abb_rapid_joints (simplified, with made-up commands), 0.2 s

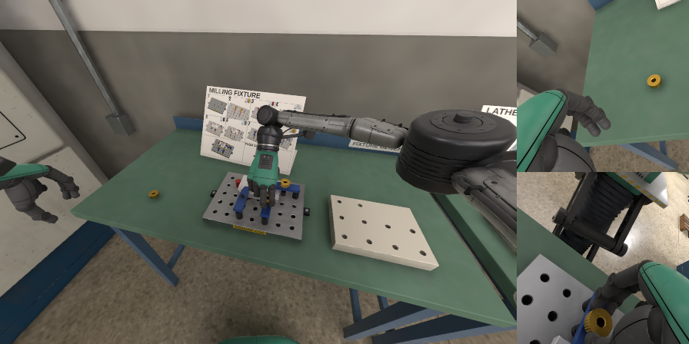R joints 98 16 -102 65 129 -99 -118, 458 -44 87, 0 -2 -100, -97 23 0, 23, tips 15 28 124, 25 64 125, 6 67 125, -10 41 63, -21 40 58. L joints 135 115 -114 132 68 -77 30, 378 420 171, 0 0 -100, -98 -18 0, 50, tips 15 -15 125, 23 -79 126, 6 -79 125, -10 -40 66, -21 -39 60. Torso joints 270. Base. Head -2 35. Camera 130 -3 472, 75 -2 -66, -3 -100 0
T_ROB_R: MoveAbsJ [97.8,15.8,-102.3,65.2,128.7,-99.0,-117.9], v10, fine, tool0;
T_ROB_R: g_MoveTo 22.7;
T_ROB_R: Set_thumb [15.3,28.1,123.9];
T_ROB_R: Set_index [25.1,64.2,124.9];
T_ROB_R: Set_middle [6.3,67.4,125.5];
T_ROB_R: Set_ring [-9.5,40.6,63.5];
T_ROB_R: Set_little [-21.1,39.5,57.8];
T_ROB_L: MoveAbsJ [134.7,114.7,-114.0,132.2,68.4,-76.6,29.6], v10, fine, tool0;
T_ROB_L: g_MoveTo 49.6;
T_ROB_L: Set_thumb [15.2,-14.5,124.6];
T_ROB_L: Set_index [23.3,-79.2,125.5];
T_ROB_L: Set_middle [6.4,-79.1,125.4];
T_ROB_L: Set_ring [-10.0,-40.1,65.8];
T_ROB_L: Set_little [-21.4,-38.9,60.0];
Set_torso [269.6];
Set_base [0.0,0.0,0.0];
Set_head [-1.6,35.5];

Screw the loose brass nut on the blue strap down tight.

T_ROB_R: MoveAbsJ [97.8,25.9,-101.3,75.5,131.7,-82.9,-95.5], v300, fine, tool0;
T_ROB_R: g_MoveTo 7.7;
T_ROB_R: Set_thumb [20.2,69.1,104.2];
T_ROB_R: Set_index [20.5,43.1,116.4];
T_ROB_R: Set_middle [5.1,43.8,114.7];
T_ROB_R: Set_ring [-9.5,40.6,60.8];
T_ROB_R: Set_little [-21.0,39.5,56.3];
T_ROB_L: MoveAbsJ [134.7,114.7,-114.1,132.0,68.4,-76.5,29.5], v10, fine, tool0;
T_ROB_L: Set_thumb [15.3,-14.4,124.5];
T_ROB_L: Set_index [23.3,-79.4,125.6];
T_ROB_L: Set_middle [6.3,-79.9,125.8];
T_ROB_L: Set_ring [-10.0,-40.2,65.9];
T_ROB_L: Set_little [-21.2,-38.9,60.0];
Set_base [0.1,0.1,0.0];
